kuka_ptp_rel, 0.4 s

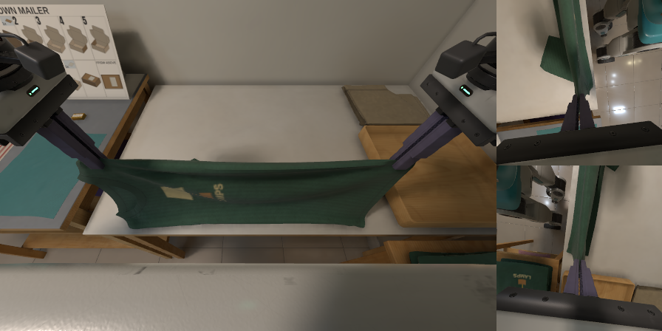R joints 117 71 -99 124 -73 99 -36, 346 -298 1020, -1 1 -100, 100 0 -1, 4. L joints 101 70 -81 124 -76 104 -34, 346 298 1019, -1 0 -100, -100 0 1, 4. Torso joints 352. Base. Head 0 56. Camera 141 0 1309, 56 0 -83, 0 -100 0

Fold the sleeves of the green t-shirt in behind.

R: PTP_REL {A1 0.32, A2 -2.25, A3 -3.53, A4 -2.75, A5 -2.07, A6 -2.65, A7 -1.42}
R: GRIP(5.3)
L: PTP_REL {A1 -1.72, A2 -1.39, A3 -0.92, A4 -3.11, A5 -2.59, A6 -1.98, A7 -2.20}
L: GRIP(0.0)
